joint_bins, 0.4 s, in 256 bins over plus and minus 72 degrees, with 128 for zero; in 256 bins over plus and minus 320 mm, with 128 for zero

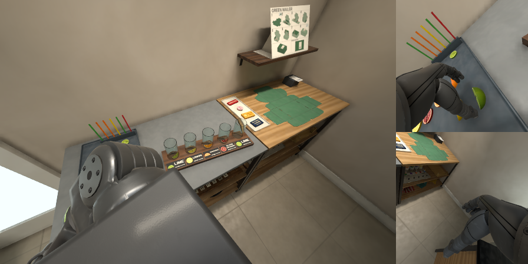R joints 34 121 -28 129 100 -48 28, 386 -391 1310, 0 0 -100, 100 0 0, 81, tips 13 -10 103, 18 89 104, 3 90 105, -11 90 102, -24 88 86. L joints -52 0 52 114 13 -49 46, 42 550 921, 1 2 -100, -14 -99 -2, 68, tips 13 1 105, 20 -80 106, 6 -79 105, -8 -34 56, -18 -33 50. Torso joints 917. Base. Head 50 48. Camera 100 59 1586, 43 51 -74, 76 -64 0

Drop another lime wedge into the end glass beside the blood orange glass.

128 128 128 128 128 128 128 255 128 128 128 128 128 128 128 128 128 128 128 128 128 128 128 133 127 126 119 123 134 128 213 128 128 128 128 128 128 128 128 128 128 128 128 128 128 128 128 128 128 128 128 128
